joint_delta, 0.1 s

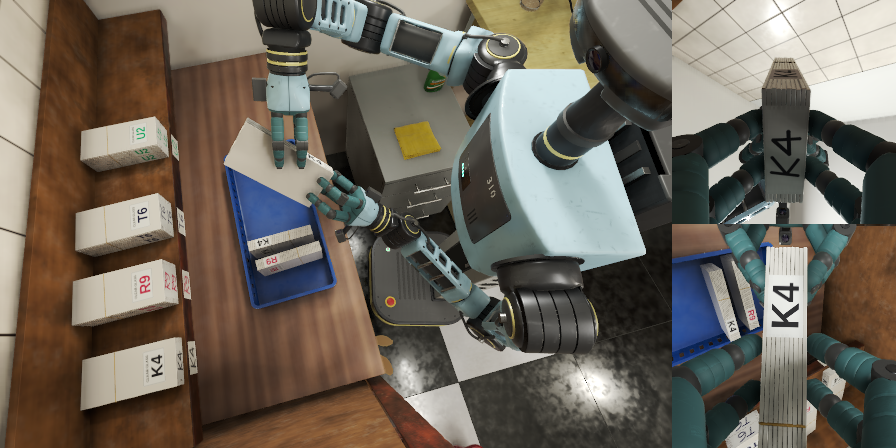R joints 84 31 -49 97 100 -96 -30, 461 -33 395, 6 56 -83, -17 82 54, 27, tips 18 -21 131, 19 22 131, -19 21 131, -19 -22 130. L joints -16 4 -44 128 -130 -24 -22, 415 -3 338, 81 -22 55, -15 82 55, 20, tips 19 19 130, 19 -18 130, -19 -18 130, -19 19 130. Torso joints 705. Base. Camera 374 262 857, 1 -34 -94, -100 -1 0

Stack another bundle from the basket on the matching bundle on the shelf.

R510509510504515487506504t500498500i500502500m500502500r500498500 L501499501501501502499485t500479490i500533481m500533481r500467482 T501 B500500500
